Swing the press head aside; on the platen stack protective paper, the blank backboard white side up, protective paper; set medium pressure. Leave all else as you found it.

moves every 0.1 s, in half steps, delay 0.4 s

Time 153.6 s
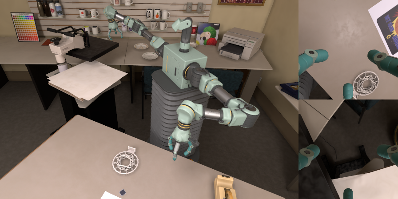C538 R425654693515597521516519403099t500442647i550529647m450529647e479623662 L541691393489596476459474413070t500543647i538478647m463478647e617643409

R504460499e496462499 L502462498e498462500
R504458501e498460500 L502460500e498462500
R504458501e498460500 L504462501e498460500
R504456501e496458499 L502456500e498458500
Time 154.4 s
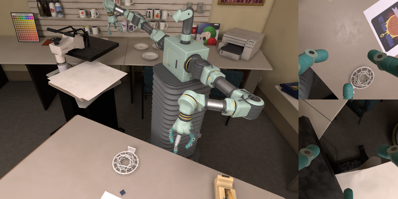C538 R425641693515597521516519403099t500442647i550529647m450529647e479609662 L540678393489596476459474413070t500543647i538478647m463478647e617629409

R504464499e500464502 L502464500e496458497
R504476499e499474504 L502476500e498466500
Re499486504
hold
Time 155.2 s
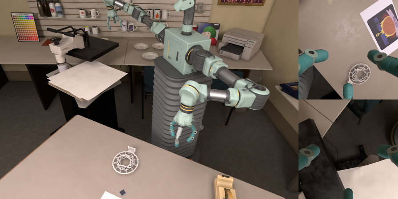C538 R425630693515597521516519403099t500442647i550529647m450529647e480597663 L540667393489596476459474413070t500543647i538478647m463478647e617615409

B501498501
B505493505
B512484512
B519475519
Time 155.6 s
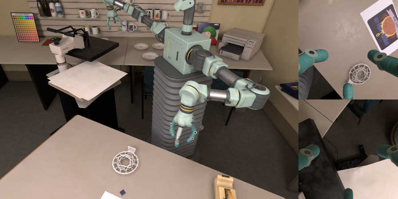C538 R425630693515597521516519403099t500442647i550529647m450529647e480597663 L541667393489596476459474413070t500543647i538478647m463478647e617615410

B525467525
B530460530
R491504505 B535454535
B539449539
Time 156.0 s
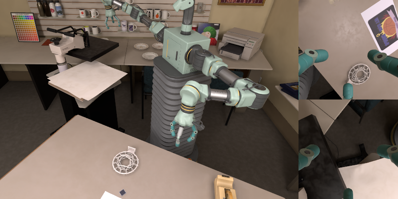C538 R419628691514597522518519404099t500442647i550529647m450529647e475597663 L541667394489596476462474412070t500543647i538478647m463478647e616615412

B542446542
B543444543
B543445543
B542446541
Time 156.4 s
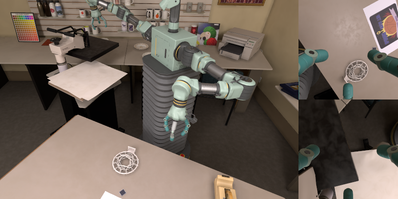C538 R391630689513597523526519405099t500442647i550529647m450529647e448597664 L535667401491596475468474409070t500543647i538478647m463478647e609615425

B539449539
B536453536
B532458532
B526465527
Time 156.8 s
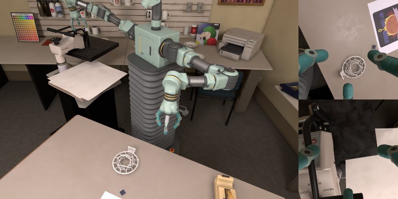C538 R343630677510597524539519410099t500442647i550529647m450529647e409597661 L526667413495596474481474405070t500543647i538478647m463478647e598615444

B520473521
B513482514
B507490506
hold
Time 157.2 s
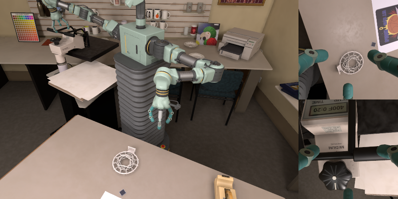C538 R309630665507597525547519414099t500442647i550529647m450529647e375597655 L518666420498596474490474404070t500543647i538478647m463478647e587615460

hold
hold
hold
hold
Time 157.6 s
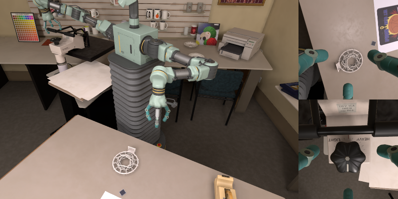C538 R298630660507597525550519416099t500442647i550529647m450529647e362597652 L515667422499596474494474404070t500543647i538478647m463478647e582615466

hold
L500498502
hold
hold
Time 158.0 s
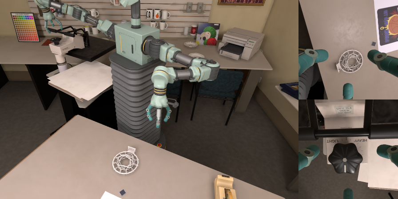C538 R300629660506597525550519416099t500442647i550529647m450529647e362597652 L516667422498596474494474404070t500543647i538478647m463478647e581615466

hold
hold
R500508498
R494520497
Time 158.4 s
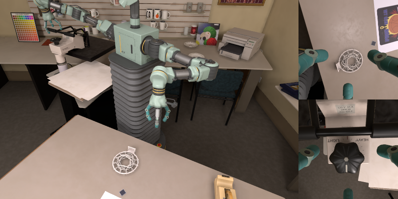C538 R299630660506597525550519416099t500442647i550529647m450529647e361597652 L515667422499596474494474404070t500543647i538478647m463478647e581615465

R489540494
R485556492500498500500
R483568491
R485570494500498502500
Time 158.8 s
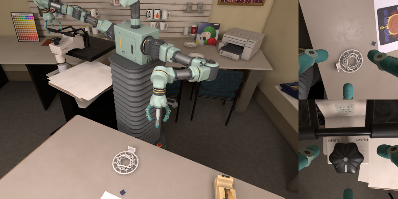C538 R299630660506597525550519416099t500442647i550529647m450529647e361597652 L516667422498596474494474404070t500543647i538478647m463478647e581615465

R490564498e499516504
R497556504
R503546509
R504538511
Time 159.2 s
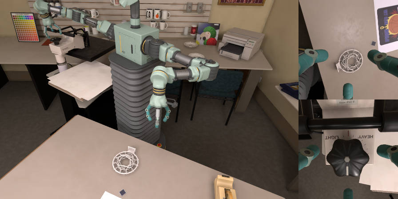C538 R296639659507596526551519416099t500442647i550529647m450529647e360601651 L515667422498596474494474404070t500543647i538478647m463478647e581615465

R505528509
R503518505
R504508503
hold
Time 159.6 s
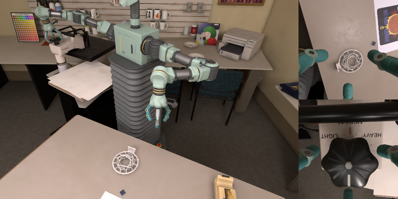C538 R295652659506596526551519416099t500442647i550529647m450529647e361604652 L515667422498596474494474404070t500543647i538478647m463478647e581615465

hold
Rt500506500i496498500m504498500
Rt500513500i490494500m510494500
Ri490494500m510494500
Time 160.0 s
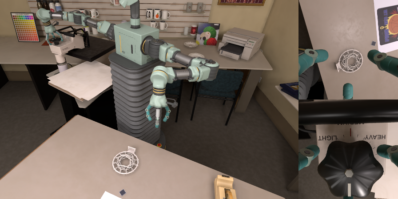C538 R295655660506597525551519416099t500442647i550529647m450529647e361606654 L515667422498596474494474404070t500543647i538478647m463478647e581615465

Rt500508500i491495500m509495500
Rt500498500i501500500m504498500
Rt500504499i494496499m506497499
Rt500516497i480488496m517490496
Rt500526494i468481491m528484491
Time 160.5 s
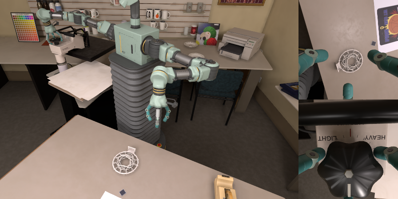C538 R295655660506597525551519416082t500452647i545526647m459524647e361606654 L515667422498596474494474404070t500543647i538478647m463478647e581615465

R504496501500506502500t500527493i465479489m529483489
R504496501502540511500m528484490
R504494499504578523500t500524494i468481491m525485491
R504494499505608531500t500523495i469482492m522485493
R504492499507618535500t500522495i469484493m520485493
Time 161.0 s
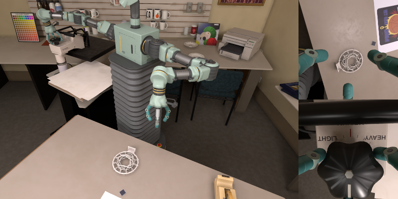C538 R295655660506596526551519416076t500454646i544526646m464521646e361606654 L515667422498596474494474404070t500543647i538478647m463478647e581615465

R504490499507620535500i469485493m519485494
R505488497507620535500i471484493
R503486494507620535500t500520496i477485494m517484494
R505484495506622537500t500518496i482489496m513485494e504500503
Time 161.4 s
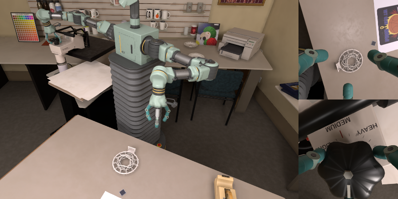C538 R295656660508596526506525403076t500453646i544524646m466522646e361605653 L515667422499596474494474404070t500543647i538478647m463478647e581615465

R505482493504622541500t500516497i489493498m509486495
R505478493504622541500t500513498i492496499m509490496
R504478490506622539500t500509499i497500500m506491497
R502480490508622540500t500506500i498501501m505492498
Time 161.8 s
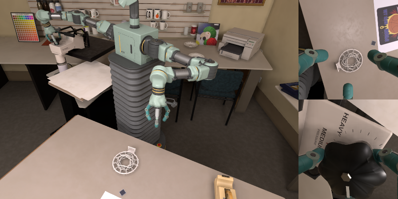C538 R295657661509596528437527427069t500453646i536520645m468523647e361604653 L515666422499596474494474404070t500543647i538478647m463478647e581615466

R500482488508620538500i495501500m507493498
R498484489506620537500t500509499i491500498m512493496
R497486491506620537500t500514498i482495496m519491495e498492498
R497486493506620537500t500520496i476492493m526487492e500496500
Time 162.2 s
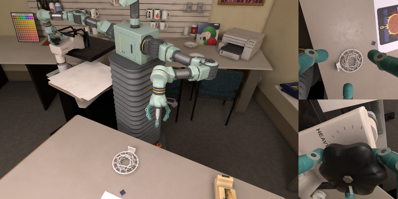C538 R296657661508596526401511491072t500453646i537519646m463524647e361604654 L515666422498596474494473404070t500543647i538478647m463478647e581615466

R497484495506620537500t500522495i477491493m525483491e500494500
R497480495506614537500t500520496i478493494m524483492e500490500
R498478498504582529500t500516497i482497495m521483493e502490500
Rt500512498i485500496m518484495e503498505
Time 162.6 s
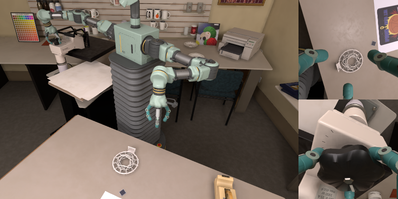C538 R296657661508596526420490560075t500452646i539518647m462525647e361603653 L515667422499596474494474404070t500543647i538478647m463478647e581615465

R499474496498514514500t500509499i488502497m515486496
Rt500508499i489503497m513487497
R499476496i487501497
Rt500512499i484498497m517486496
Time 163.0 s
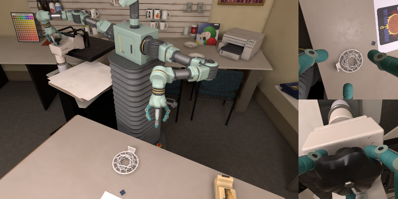C538 R296658660510596526470478593072t500456645i539513647m462527646e361602653 L515667422499596474494474404070t500543647i538478647m463478647e581615466

Rt500517497i479495495m521484494
R506494499500500500500t500518497i478494494m523483493
hold
hold
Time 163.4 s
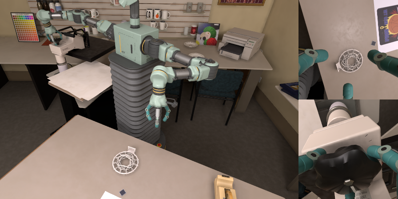C538 R295657660508596526473477594076t500453646i541517647m461526647e361602653 L515666422498596474494474404070t500543647i538478647m463478647e581615466

hold
hold
Rt500509498i487495497m514489497
Rt500502500i498499500m503498500
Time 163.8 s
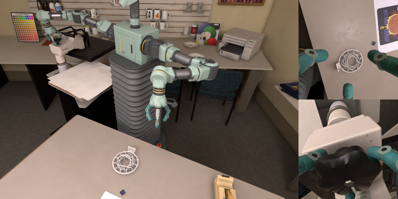C538 R296658660509596526473477594074t500456646i540518647m461527647e361602653 L515667422499596474494474404070t500543647i538478647m463478647e581615466

Rt500499500i501501500m499501500
Rt500498500i502501500m498501500
Rt500497500i502502500m497501500
Rt500496500i504504500m495502500
Rt500496501i503506500m494500500
R506496501i502506499m493500499
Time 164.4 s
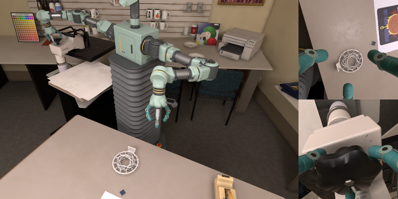C538 R296658660509596526473477594079t500453646i542519647m460528647e361602653 L515667422498596474494474404070t500543647i538478647m463478647e581615466

R504492501500498502500t500499500i500503499m493499499
R500478498499496504500i499501500m494500499
R499462496497490504500
R499448492498486500500
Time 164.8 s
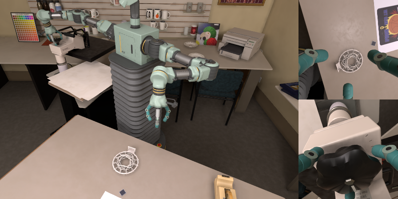C538 R296657660508596526473477594086t500449646i546523647m457527647e361602653 L515667422498596474494474404070t500543647i538478647m463478647e581615466

R500436486499482496500
R501422482501484496500
R502412476499486496500m499503500
R507408469m503500500
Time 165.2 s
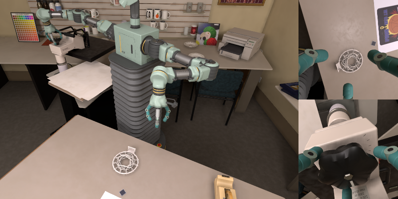C538 R295654659506597525470478593089t500448646i545525647m452524647e361602653 L515667422498596474494474404070t500543647i538478647m463478647e581615466

R519412458m504499500
R537426447
R553440435
R566452429e535452524
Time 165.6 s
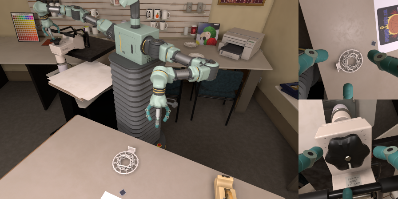C538 R294640656506597525461479590090t500448646i545525647m451527646e361595649 L515667422498596474494474404070t500543647i538478647m463478647e581615465

R572460426500500500500e540436516
R572464428e541426507
R567470438e537430498
R550478453e526448492
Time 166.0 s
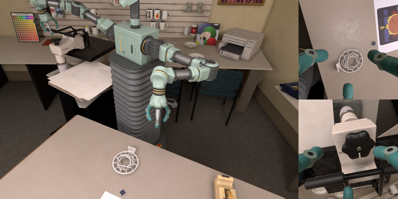C538 R300628646505597525460479589088t500448646i545525647m455526646e363587649 L515667422498596474494474404070t500543647i538478647m463478647e581615465

R533486469e515468492
R516492486
hold
hold
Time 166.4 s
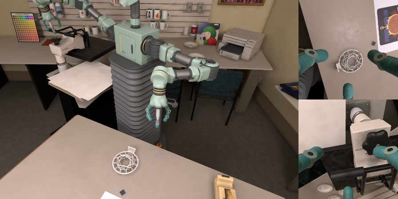C538 R312622634505596526460478589088t500448646i545525647m455526646e370575652 L516667422498596474494474404070t500543647i538478647m463478647e581615465

hold
hold
hold
hold
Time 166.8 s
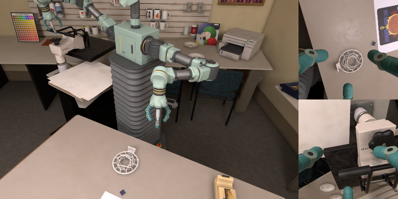C538 R315621631505597526460479589088t500448646i545525647m455526646e372571651 L515667422498596474494474404070t500543647i538478647m463478647e581615465

hold
hold
hold
hold
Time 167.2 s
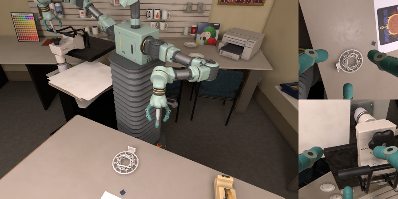C538 R315621631506597525460479589088t500448646i545525647m455526646e372571651 L516667422498596474494474404070t500543647i538478647m463478647e581615465

hold
hold
hold
hold
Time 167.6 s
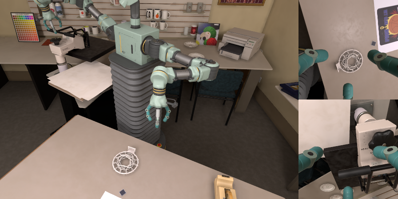C538 R315621631506597525460479589088t500448646i545525647m455526646e372571651 L516667422498596474494474404070t500543647i538478647m463478647e581615465

done
